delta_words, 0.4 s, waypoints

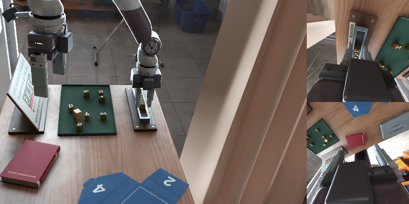R -185 398 669, 0 100 0, -13 0 -99, 94. L 39 647 994, 0 100 0, -98 0 -19, 31. Base. Camera 1485, 6 54 84, 99 -12 0

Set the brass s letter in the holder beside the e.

R right 0 tipaway 0 L left 76 up 7 near 47 ccw 27
